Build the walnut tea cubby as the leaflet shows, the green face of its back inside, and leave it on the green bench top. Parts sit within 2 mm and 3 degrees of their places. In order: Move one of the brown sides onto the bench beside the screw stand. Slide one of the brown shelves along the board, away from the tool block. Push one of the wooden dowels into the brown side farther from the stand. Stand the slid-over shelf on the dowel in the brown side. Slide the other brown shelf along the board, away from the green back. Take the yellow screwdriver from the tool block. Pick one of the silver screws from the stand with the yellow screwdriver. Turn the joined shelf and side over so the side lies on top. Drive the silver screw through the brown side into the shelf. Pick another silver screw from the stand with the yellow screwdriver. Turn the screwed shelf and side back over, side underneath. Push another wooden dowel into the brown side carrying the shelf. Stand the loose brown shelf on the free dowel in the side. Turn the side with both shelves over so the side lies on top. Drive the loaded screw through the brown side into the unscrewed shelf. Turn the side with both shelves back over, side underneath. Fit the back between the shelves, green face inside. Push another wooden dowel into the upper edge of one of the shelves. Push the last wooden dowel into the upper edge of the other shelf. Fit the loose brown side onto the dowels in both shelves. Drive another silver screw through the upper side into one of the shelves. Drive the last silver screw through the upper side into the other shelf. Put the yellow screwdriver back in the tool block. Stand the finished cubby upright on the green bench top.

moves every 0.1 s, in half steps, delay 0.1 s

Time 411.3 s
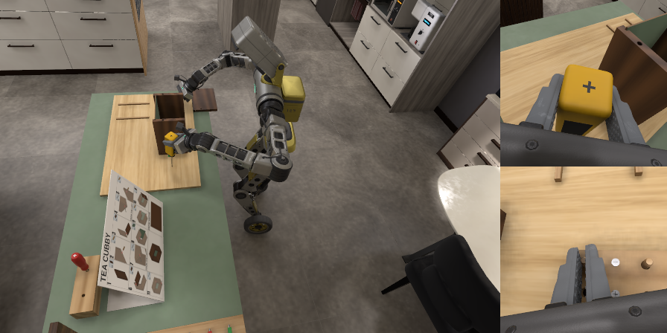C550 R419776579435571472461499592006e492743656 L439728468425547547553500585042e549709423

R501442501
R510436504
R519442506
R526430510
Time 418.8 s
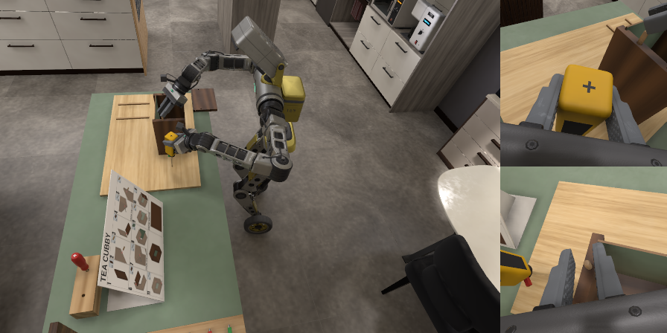C550 R425721497443571458441500581020e471707587 L439728468425547547553500585042e549709423

R500500500500500500480
hold
hold
hold
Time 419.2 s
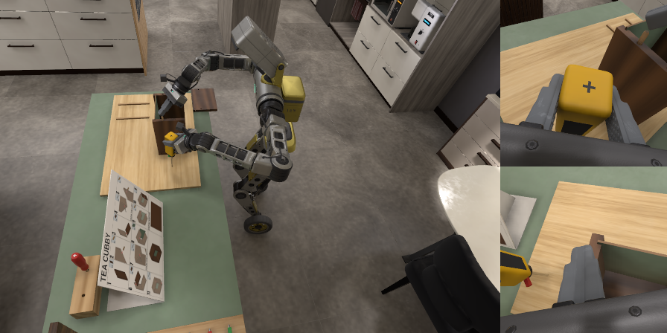C550 R425721497443571458441500581000e471707587 L439728468425547547553500585042e549709423

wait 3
R500506500
R500510500
R500516500
R500520500
R499526499
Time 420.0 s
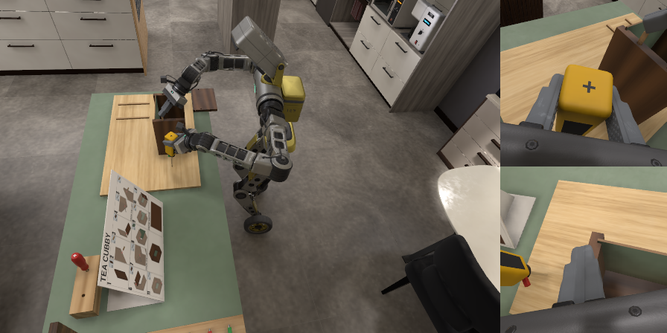C550 R425723497443570458441500581000e471708587 L439728468425547547553500585042e549709423

R499534499
R497538497
R496542499
R494546497
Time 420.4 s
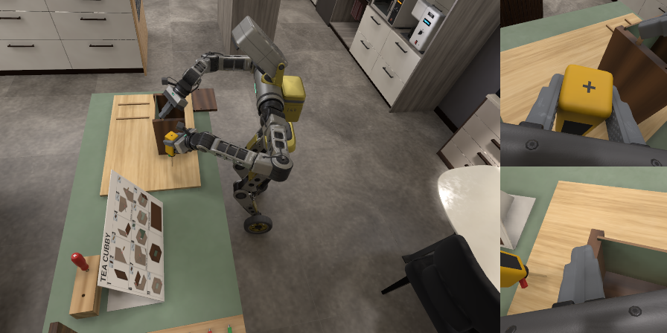C550 R425726497442569457441500581000e470710588 L439728468425547547553501585042e549709423

R494550497
R494552497
hold
hold
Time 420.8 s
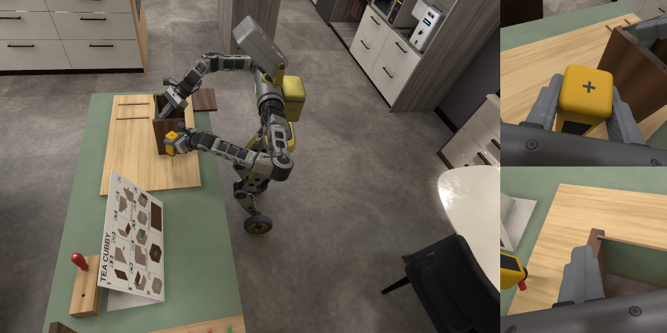C550 R426726497440567456441500581000e470711589 L439728468425547547553501585042e549709423

hold
R496538499
R497524500
R499510501
R500492503
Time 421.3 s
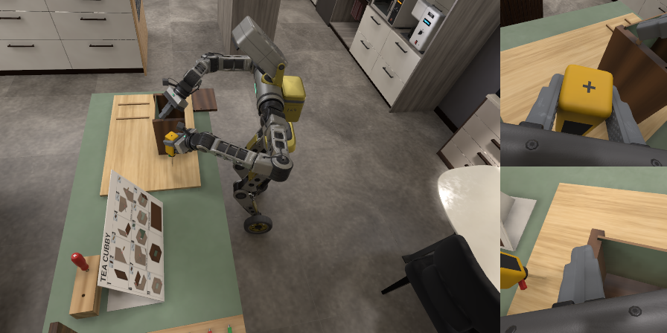C550 R425726497441568457441500581000e470710588 L439728468425547547553500585042e549709423

R501470501
R502450507
R505452539500502500500
R503464573500506500500
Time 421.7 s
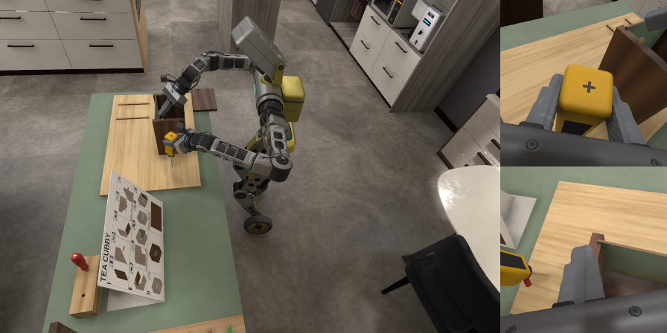C550 R426720497443571458441500581000e471706587 L439728468425547547553500585042e549709423

R506482595500508500500
R507496602500506500500
R508502604501506499500
R506504606501508499500
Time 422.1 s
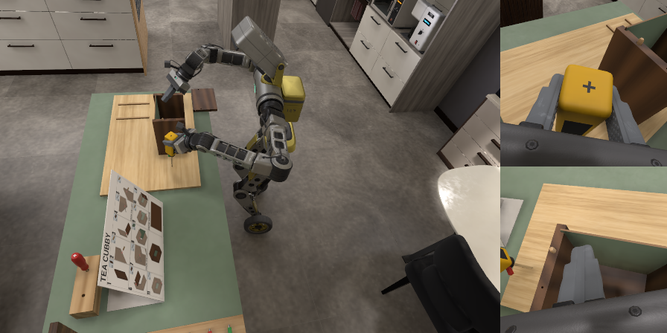C550 R427715519441570461445500583000e468707608 L439728468425547547553500585042e549709423

R506504606501508499500
R506504606500506500500
R506504606500506500500
R506504606501508499510
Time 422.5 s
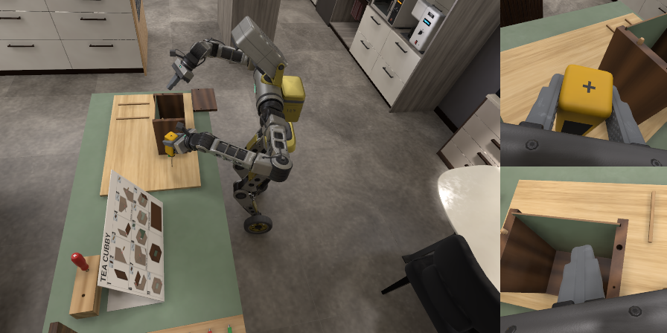C550 R428716542439570464449500586000e470710628 L439728468425547547553500585042e549709423

R505508605501508499506
R503516600500508500505
R500530598500506500500
R497544592500506500504
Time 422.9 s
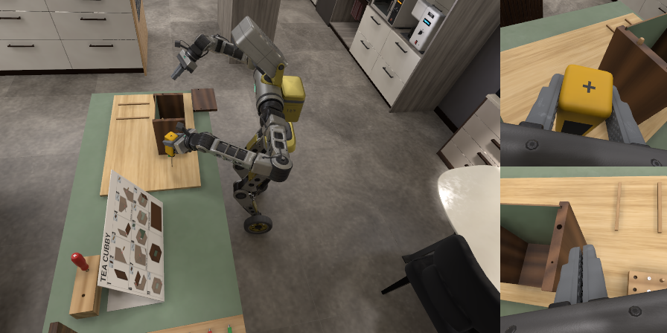C550 R429718562437570467454500589006e475713642 L439728468425547547553500585042e549709423

R492562582501506499500
R489574571501504499505
R487582561500504500500
R486584557500504500506
